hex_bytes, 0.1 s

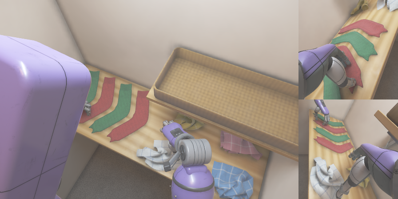R 36 785 258, 0 100 0, -40 0 92, 96, tips 15 -12 123, 21 106 124, 4 107 125, -13 107 122. L -362 925 443, 0 100 0, -88 0 -48, 44, tips 15 -17 124, 21 -76 125, 4 -76 125, -12 -77 122. Base. Camera 1748, -4 87 49, 100 5 0

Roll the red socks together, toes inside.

8008008008008008000008008008008008008008008008008008008007FF8018148008008008A9800800800800800800800800800800800800800800800
